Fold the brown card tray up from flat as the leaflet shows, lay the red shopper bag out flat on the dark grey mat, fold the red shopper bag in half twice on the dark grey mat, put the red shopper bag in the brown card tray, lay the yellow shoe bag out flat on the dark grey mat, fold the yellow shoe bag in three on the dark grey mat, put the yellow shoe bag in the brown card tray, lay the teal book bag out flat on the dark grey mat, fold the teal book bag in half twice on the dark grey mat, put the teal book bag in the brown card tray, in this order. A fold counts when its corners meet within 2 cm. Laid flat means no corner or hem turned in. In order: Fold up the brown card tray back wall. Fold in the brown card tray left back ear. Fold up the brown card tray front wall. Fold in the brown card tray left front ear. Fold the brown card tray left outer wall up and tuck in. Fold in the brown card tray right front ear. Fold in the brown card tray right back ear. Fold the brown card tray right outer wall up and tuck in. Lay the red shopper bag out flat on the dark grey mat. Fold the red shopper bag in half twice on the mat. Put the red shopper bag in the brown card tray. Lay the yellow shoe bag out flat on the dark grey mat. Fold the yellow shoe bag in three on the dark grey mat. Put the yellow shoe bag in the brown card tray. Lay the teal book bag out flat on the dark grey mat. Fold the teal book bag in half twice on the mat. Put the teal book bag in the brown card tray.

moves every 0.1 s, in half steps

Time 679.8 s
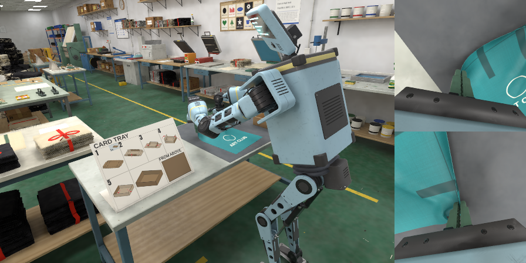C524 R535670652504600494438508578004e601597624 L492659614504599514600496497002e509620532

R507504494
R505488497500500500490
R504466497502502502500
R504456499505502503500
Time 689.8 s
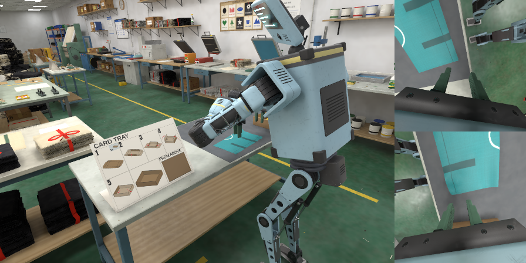C524 R592645607499600501427498569030e660595645 L548639550503600500525499403044e498613496

R501478496e515472472 L504476497498500498500e528472476
R503498495498500498500e512494479 L503498495497500496500e523492481
R504508497 L504508497e511508492
R502506500 Le502510502
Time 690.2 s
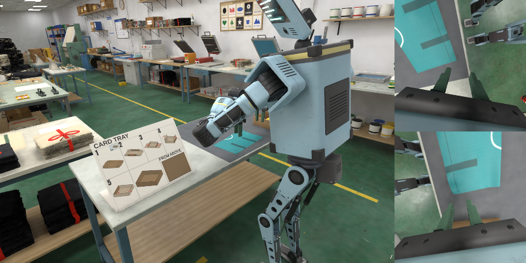C524 R593644606500600500427500569030e662593641 L549639549505600498525497403044e503610492

hold
R500496500500500500500
R500500500500502498500 L500498500500506500500
R494500509498516498500 L499502513500536500500e473460520
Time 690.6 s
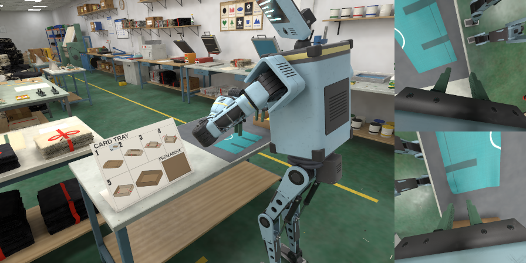C524 R592644606500600500429501570030e662593641 L549638550505600498520498402044e503610492

R487498517497530496500 L499506527502570502500e451418541
R484500522496538493500 L497506533502588502500e455408548
R484500522494538493500 L497506533502592500500e476438542
R484500522495538495500 L501506533502592500500
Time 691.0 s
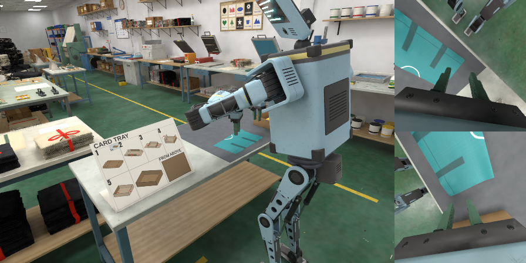C524 R589644611504600495451506587030e659593640 L548640557502600498456499410044e495595501

R484500522496540493500 L505506532502594500500
R484500522498540492500 L507506531502594500500
R484500522498538492500 L508508531502592500500
R484500522496536493500 L510508529502590500500
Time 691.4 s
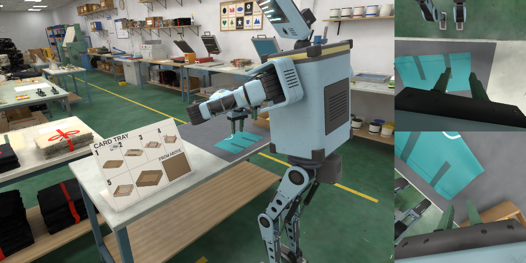C524 R586644615509599491480510597030e656594640 L550642564500600499408499461044e496592509

R484502520496536493500 L514506526502590498500
R484502520498536490500 L517508525502590498500e505482532
R484502520498536490500 L519508525502592498500e507480535
R485502517498534490500 L521508522500588498500
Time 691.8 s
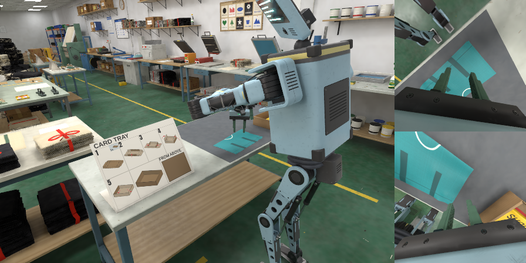C524 R582644620513598486508513599030e652595639 L554644569500600500404500528044e497588516

R485504515500534490500 L525508523500586498500
R485506515500534490500e479492498 L528508525500586498500
R487508515498534488500e480484502 L530508528500590498500
R487510515500536488500e480488500 L536510535500594498500
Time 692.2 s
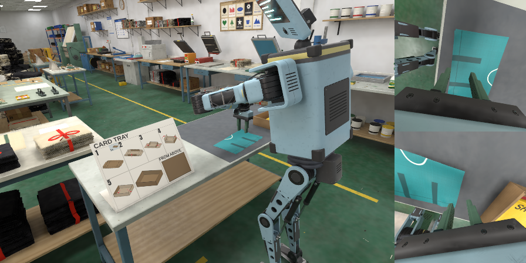C524 R579646623517597481535512593030e648593639 L560646575500600499443501582044e501586525

R488514511499536486500 L543514540500598498500
R489514508499534486500 L548514543502596498500
R491516508500532488503 L550514545502592498500
R493518506500528488500 L550514545500584500500
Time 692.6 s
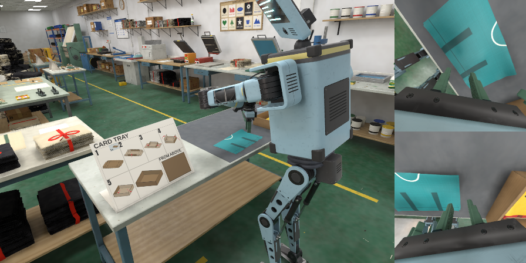C524 R577650625522594475558508581033e643594637 L571649584500600500510500599044e509584537

R493518506500524488508 L551514549500576500504
R490522502500518488500 L558520555500570500500
R488526500499514486509 L571526565502564502500
R487526499498510488500 L576530570502554502500
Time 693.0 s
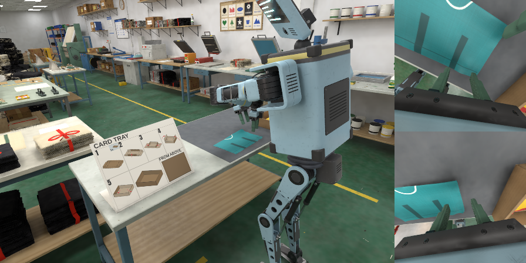C524 R574655625528591471569502572050e637595634 L585654597498600500558501582048e523584550

R489524498498508490500 L573528568502546502500
R493516497498504492500 L546518544502528502500
L515506515502510502503
hold
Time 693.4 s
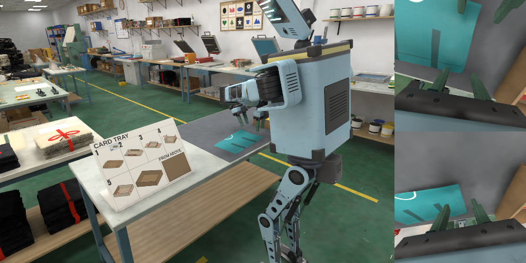C524 R573657625531590469571500571050e632596632 L593657605497600502571501570051e537585557

hold
hold
hold
R497528496497500505503 L505526505496500503500
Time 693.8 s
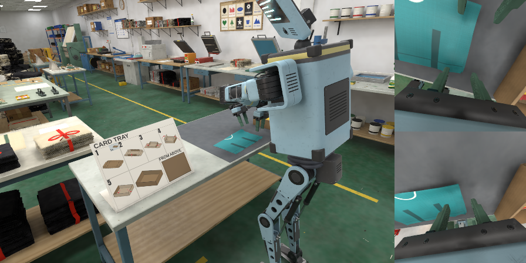C524 R573657625531590469571500571050e632596632 L593657605497600502571501571051e536585557

R492552493495500507500 L508552507495500505500
R497556495496500503500 L507556505
R498542500 L503542504498500502500
R500530500 L500530500
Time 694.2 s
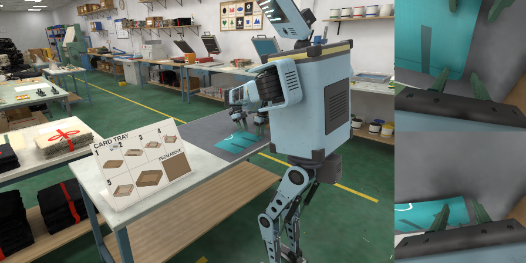C524 R572669624529590467571504571053e631600629 L594668606494600499571505570051e543590557

R500520500 L500522498
R500510500 L500510500
R500510500
hold
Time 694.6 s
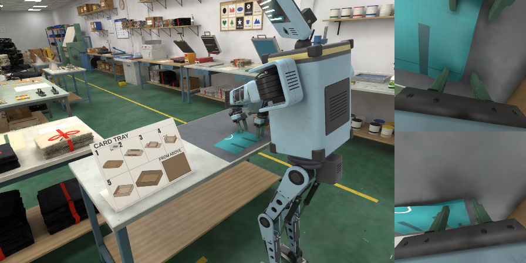C524 R572670624529590467571503571053e630600628 L594670606495600500571504571050e544591557

L500508500498500500503
R500510500498500502500 L500508500498500500503
hold
R498510498500500502494 L500508502500500502494
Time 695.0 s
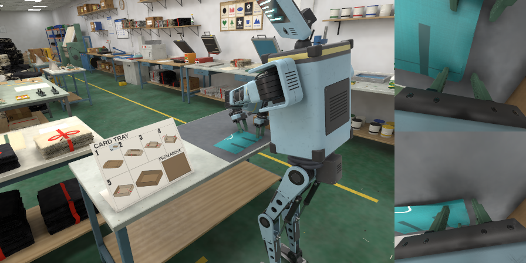C524 R572670624529590467571504570053e630601628 L595670606495600500571503571047e543591557

R495508497498500502500 L498506498498500502500
R492508493496500503489 L490506492496500503492
R490508490 L490506490
R487508486497500505490 L485506489495500505490
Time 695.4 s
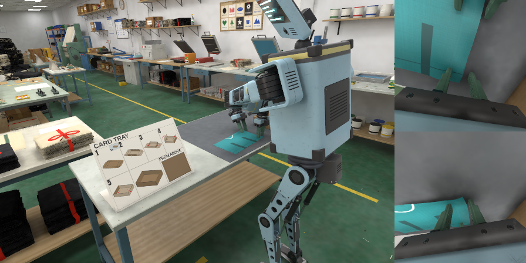C524 R572670624528590466571505570032e630601628 L594670606495600499571504571032e543591557

R486508482 L483506487
R489508484497500505490 L483506487493500508489
R486508482495498507500 L483506485493500508500
R489508486495500505490 L483506485493500508490
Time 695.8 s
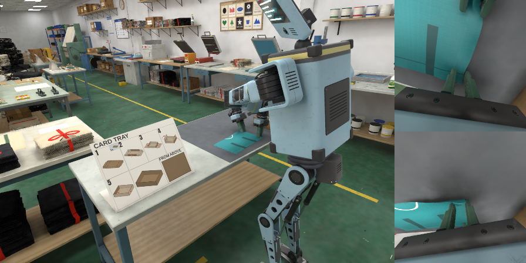C524 R570670622525590464571508570017e630601627 L593670604492600497571508570014e542591557

R486508482495500505490 L483506487495500505490
R489508486496500503493 L483506487496500503493
R489508488498500502493 L485506489498500502494
R492508491 L488506492498500502495
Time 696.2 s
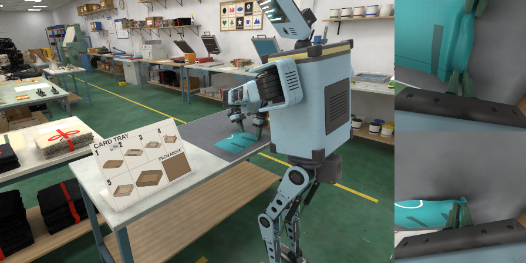C524 R569669621525590463571510570007e629601627 L591669602491599496570509570009e541590556

R492508491 L491506494498500502495
R494506493 L493504495
R494490493502500500500 L493488497500500498500
R495472495505500497500 L495470497503500495500
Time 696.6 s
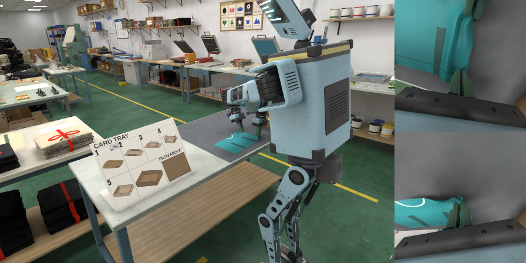C524 R568668619525590464570509570004e628601627 L590667602491600496570509570002e540590556

R498460498507500494500 L497462496505500495500
R500460500507500492495 L500460500507500494500
R502476500 L502474500
hold
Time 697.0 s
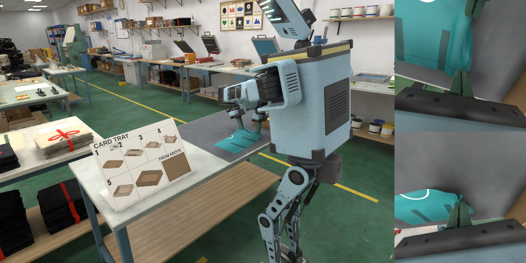C524 R568661619529590467571503571002e628598628 L590660601495600500571504570002e534586555

hold
R500500500
hold
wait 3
L500502500
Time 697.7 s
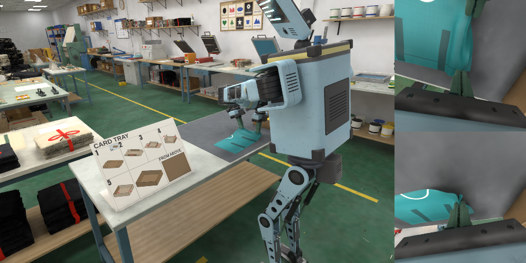C524 R568661619529590467571503571002e628598628 L590660601494600500571504570002e535586555

L500504500
hold
hold
hold
L502514500502500498500
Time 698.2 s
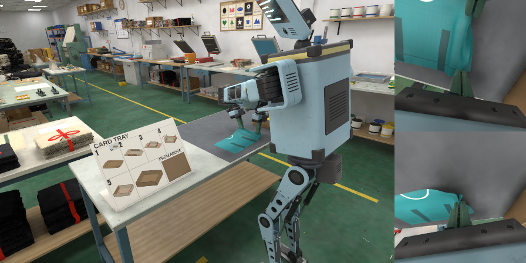C524 R568661619529590467571503571002e628598628 L590661601495600500571504570002e535586555

R500502500504500497500 L502528502
L502534502504500497500
R500500500504500497500 L504530501503500495511
L505520503
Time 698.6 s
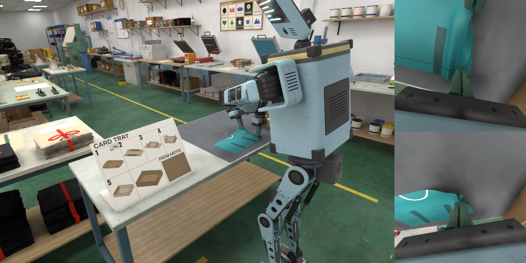C524 R568661619530590469571501571002e627598628 L590667602497600502571501571006e535590554

L508506509502500500523
R500496500 L513500512
R500490498 L513496512500500500517
R498480492 L511486512
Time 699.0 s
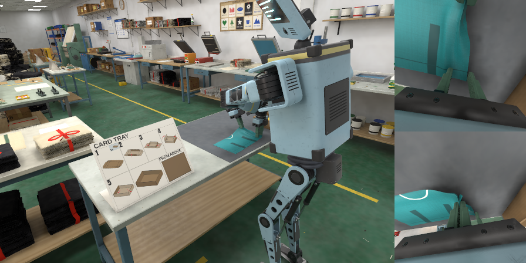C524 R568660619530590469571500571002e627597628 L592668604497600502571500571036e538590555

R498472488 L510472510500500500511
R497462486 L508456507
R497458484e499474513 L505446505
R498474490e496476511 L501464504
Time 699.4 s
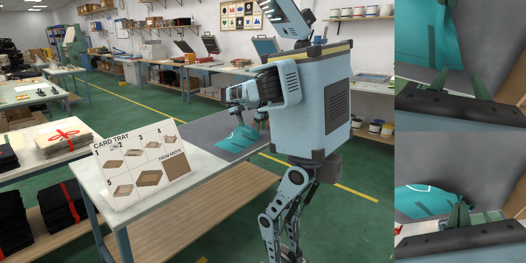C524 R567652616530590470571500571002e627594630 L594659606497600502571500571054e538585557

R499492496
L500502500
hold
hold
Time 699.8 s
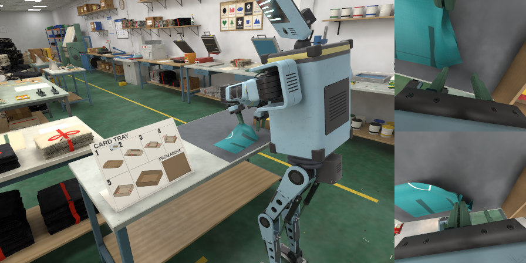C524 R567651616530590469571500571002e627593631 L594657606497600502571500571054e538585557

hold
R495506507 L488500511503494504500
R489510517 L476500521508490509500
R488510521 L470500525510488510500
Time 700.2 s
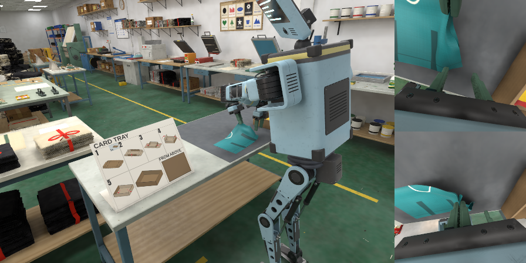C524 R565652618531590469571500571002e626592630 L591657609493600506567500574054e538584557

R490508520 L472500522508490511500
R494506511 L480500514506494507500
L495498505
hold
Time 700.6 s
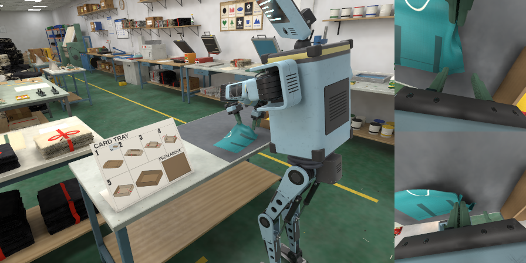C524 R564653620530590469571500571002e624592629 L588657612489599509564500577054e538583558

hold
L496514503501482506500
L491528508502464512500
L491534508505460513500
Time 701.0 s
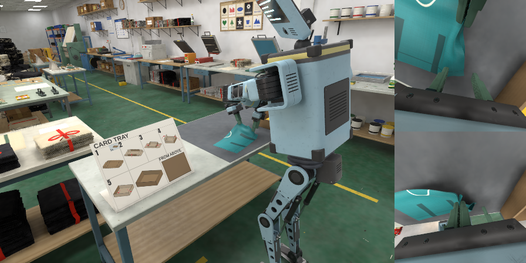C524 R564653620530590469571500571002e624592629 L587661613482598507550502586054e541584559

L491532506505464513500
L495534503502478508500
L498534502501492504500
L500530500
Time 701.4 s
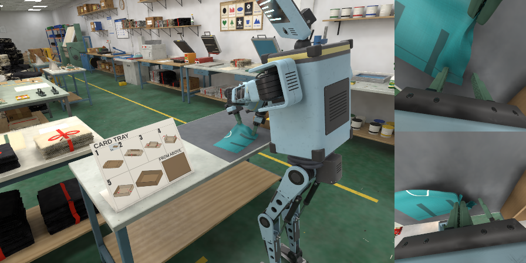C524 R564653620530590469571500571002e624592629 L586668613476597506537504593054e547589559

L500520500
L500510500
hold
hold
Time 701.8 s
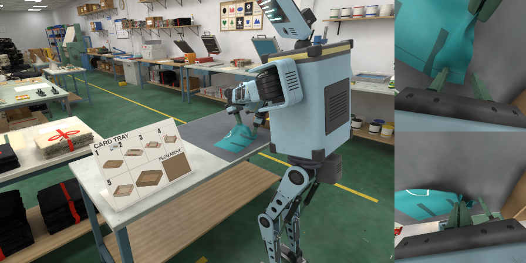C524 R565653620530590469571500571002e624592629 L586669613476597507537503593054e548589559

hold
L499508494498500500495
L498506490498500500486
L495506487496500501500
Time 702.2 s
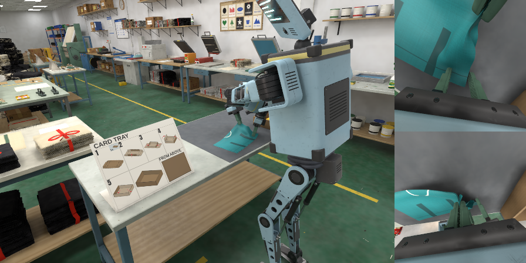C524 R565653620530590469571500571002e624592629 L586669612476597507537502593039e547589558

L494506489496500501490
L493506485494500501500
L493506485494500501490
L493506485495500503500
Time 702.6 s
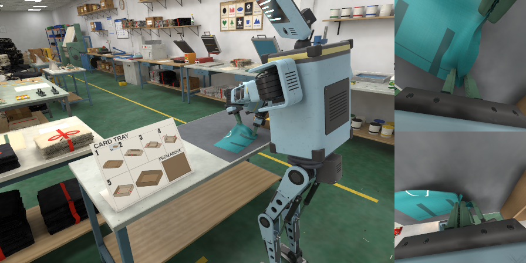C524 R565653620530590469571500571002e624592629 L585669611476597504537505593021e546589558

L493506485495500503490
L492506483493500504490
L493506485490500502493
L493506487492500502493
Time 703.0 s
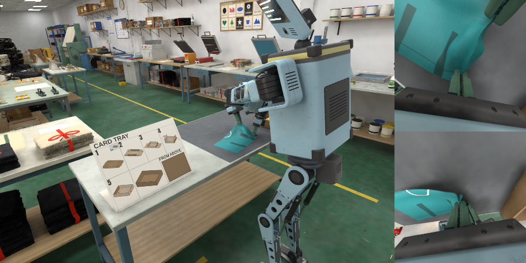C524 R565653620530590469571500571002e624592629 L584669608474597500537510593004e546589558

L496506491
hold
L496502493
L497484495502500500500
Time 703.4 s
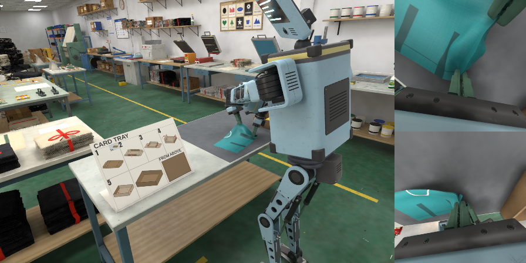C524 R565653620530590469571500571002e624592629 L583669607474596500536510593004e545589558

L498464498505502497500
L500452500507502496495e469480496
L500456500507500496500
L500472500
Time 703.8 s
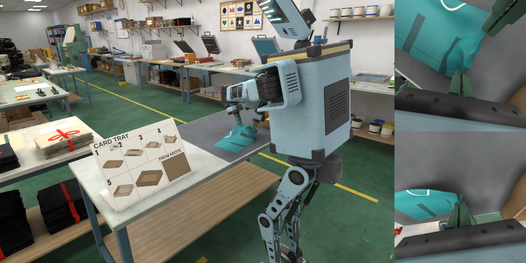C524 R564653620530590469571500571002e624592629 L583659607476597506537504593003e539585558

hold
L500500500500500500500
L500502500
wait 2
R488498490503500504500 L504470473504502497500
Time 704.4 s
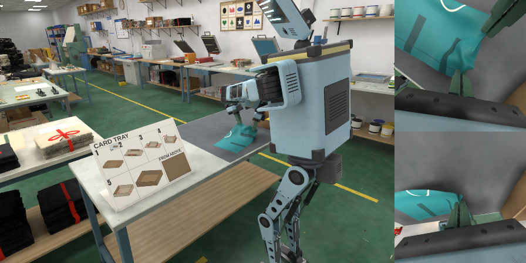C524 R564653620530590469571500571002e624592629 L583659607476597505537504593003e539585558

R473492479506500509500 L505438446509504496500
R465474470509500512500 L488428443513508495500
R461462469510502516500 L476436446512510491500
R454460467513502522500 L466444446514512489500
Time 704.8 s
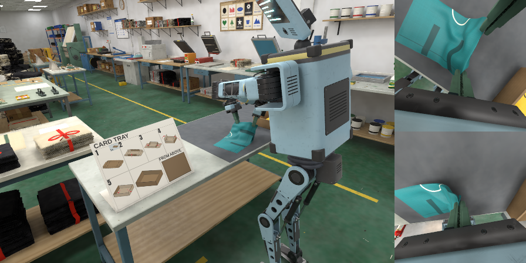C524 R558648614524593473570502571002e623591629 L580645596480597516542494590003e524577552

R448466464515502525500 L458454443516512489500
R444478456517502525500 L449468441520514488500
R439490453518502529500 L446484436523516485500
R442510455518502529500 L445506434523516485500
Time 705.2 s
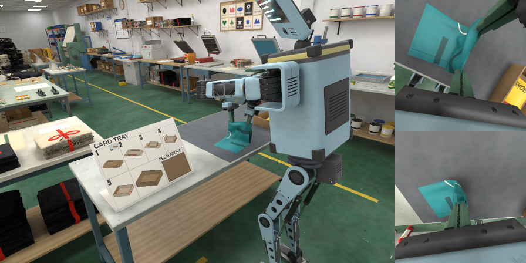C524 R547643604507598484570507571002e620589628 L568639584491594533550476583003e504573535

R444526456518502529500 L450526437522516487500
R449540462518500527500 L455542442522516487500
R452550465518500527500 L458552443520514488500
R454558467515502525500 L460562443518514488500
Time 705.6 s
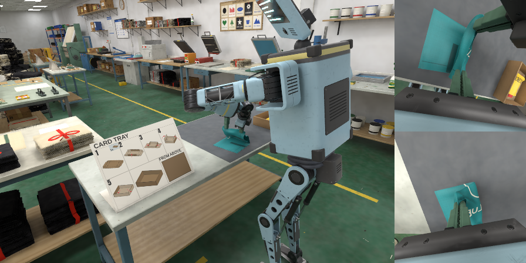C524 R537651593488599495568512572002e616594623 L557647573503587549556458572003e491579508

R455560471515502521500 L464566446516512489500
R461556478512502518500 L470564453512510491500
R468552484509502512500 L477558460507508494500e506536409
R476544493508502509500 L485548466503506495500e514544421
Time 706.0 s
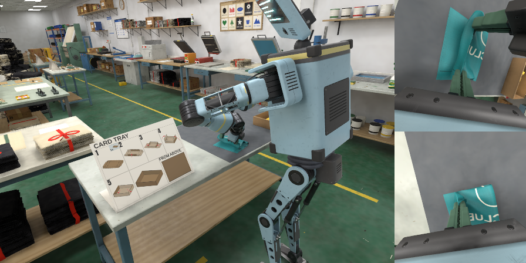C524 R530661586478598500567515572002e613600615 L549659565511582556558449563003e489586486

R481534498 L490538471e516536438
R487522505 L496524480e511522465
hold
hold
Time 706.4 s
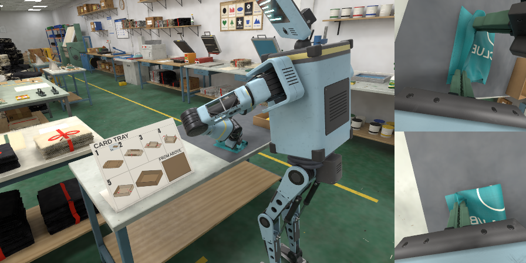C524 R527666584476597502567515572002e611601612 L546665562513581558558447562003e491591478

hold
hold
R500500500500500500500
hold
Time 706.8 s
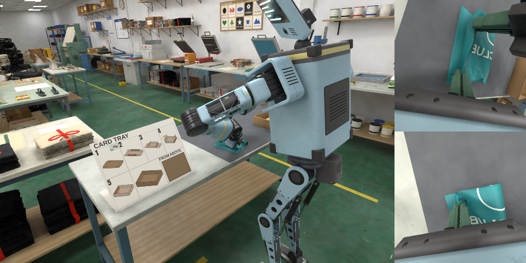C524 R527666583477597501567516572002e611601612 L546665562513581557558447562003e491591478

hold
hold
R500500500500500500500
hold
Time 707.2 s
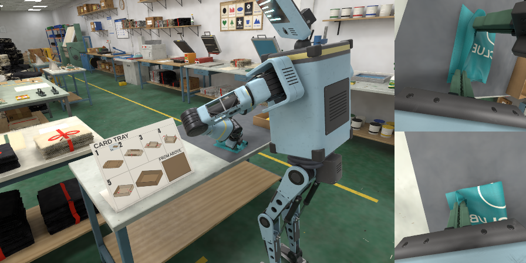C524 R527666582477597500567516572002e611601612 L546665562513581557558447562003e491591478

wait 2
R500500500500500500500
hold
L501502496500500500500
L502502498
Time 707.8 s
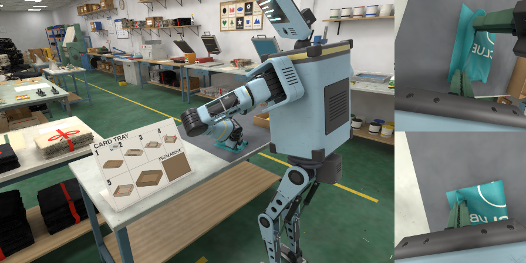C524 R527666582477597499567516573002e611601612 L546665561513581557558447562003e491591477

R499502504500500500510
R497504513504502501507
R493506524507502505506
R494504520
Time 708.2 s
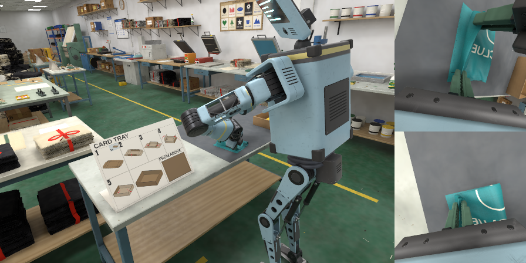C524 R526666584476597502567515572009e611601612 L547665561513581557558447562003e491591477

R498500511502500502500
hold
R500500498502500500504
R494500493
